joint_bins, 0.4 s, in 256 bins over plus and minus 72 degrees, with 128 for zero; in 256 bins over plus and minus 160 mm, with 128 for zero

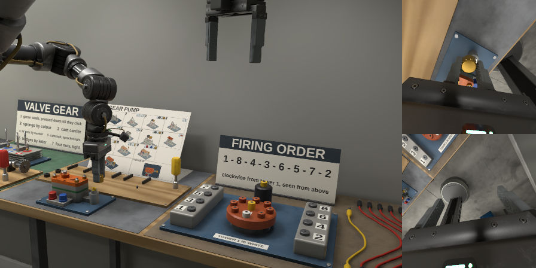R joints -31 146 41 90 -83 45 128, 499 -389 486, 0 0 -100, 0 -100 0, 110. L joints 89 24 -111 110 -70 -9 130, 455 172 90, 0 0 -100, -71 -70 0, 29. Torso joints 866. Camera 36 -891 484, 60 77 -22, 79 -61 3

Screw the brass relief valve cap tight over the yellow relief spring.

129 129 128 127 127 129 127 255 126 128 126 132 130 123 139 1 125
